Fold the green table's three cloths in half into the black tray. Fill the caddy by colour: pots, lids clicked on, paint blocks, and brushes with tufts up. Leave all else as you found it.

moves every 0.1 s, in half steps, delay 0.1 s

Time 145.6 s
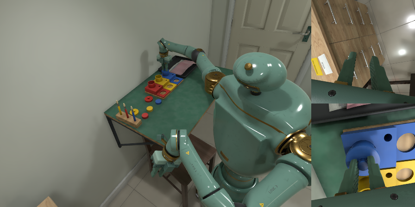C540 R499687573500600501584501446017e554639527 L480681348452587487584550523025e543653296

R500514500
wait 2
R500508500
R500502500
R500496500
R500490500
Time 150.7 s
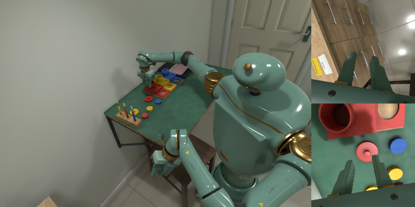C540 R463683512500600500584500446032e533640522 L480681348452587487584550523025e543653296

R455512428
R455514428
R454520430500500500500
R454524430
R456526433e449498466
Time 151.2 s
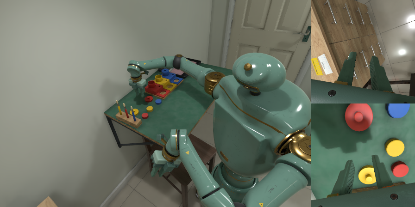C540 R451687494500600500584500446032e521640516 L480681348452587487584550523025e543653296

R460526438
R467526450
R474528459
R481526472
R485522481
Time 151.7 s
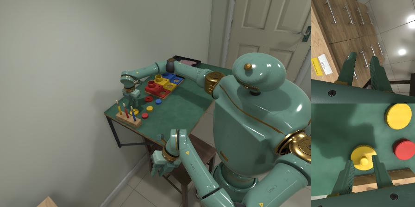C540 R441695480500600500584500446032e509641507 L480682348452587487584550523025e543653296

R492516489
R497512492
R499506498
R500500500
hold
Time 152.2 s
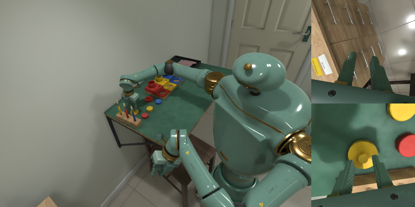C540 R440699478500600500584500446032e507643505 L480682348452587487584550523025e543653296

hold
R500504500
R500510500500500500503
R503514500
R503518500500500500495
R503518500
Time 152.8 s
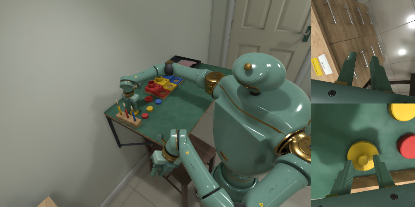C540 R440701478500600500584500446033e507643505 L480682348452587487584550523025e543653296

R500516500
R500514500
R500510500
hold
hold
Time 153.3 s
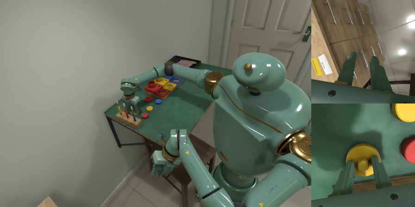C540 R440705478500600500584500446030e507645504 L480682348452587487584550523025e543653296

R502500499500498500489
hold
R501500502500500500500
hold
R501500502500500500481
hold
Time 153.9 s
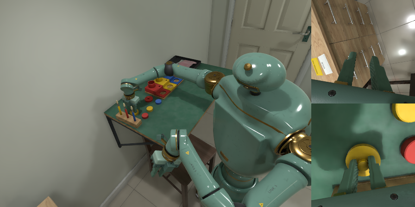C540 R440705478500600500585500447018e507645504 L480682348452587487584550523025e543653296

hold
hold
R501490502
R501480502
R505470504
R509464508
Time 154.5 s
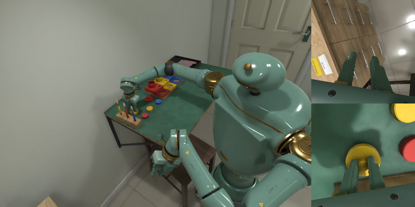C540 R440702478500600500585500447017e507644505 L480682348452587487584550523025e543653296

R512462516
R515464523
R523464537
R533466550
R539468561
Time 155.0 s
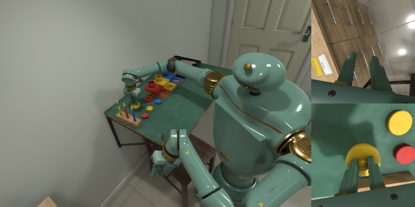C540 R445692486500600500585500447017e514641511 L480682348452587487584550523025e543653296

R541470567
R541472567
R542476568
R540476572
R540476575
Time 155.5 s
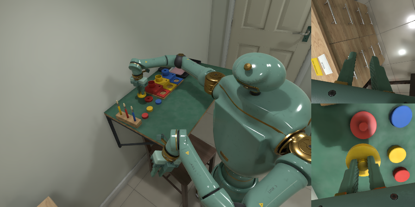C540 R456685505500600500585500447017e527640519 L480682348452587487584550523025e543653296

R542480578
R543482580500502500500
R543488580
R543492580
R545496582e542504513
